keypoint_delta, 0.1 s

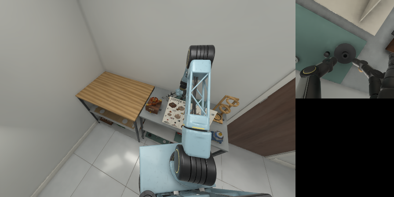R 356 903 743, -4 100 1, -100 -4 0, 44, tips 0 -35 176, 30 124 157, 0 33 178, -30 124 157. Base. Camera 987, 0 77 64, 100 0 0

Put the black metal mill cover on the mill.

R499502500505500500496500500t500500500i500500500m500501500r500500500 B500500500
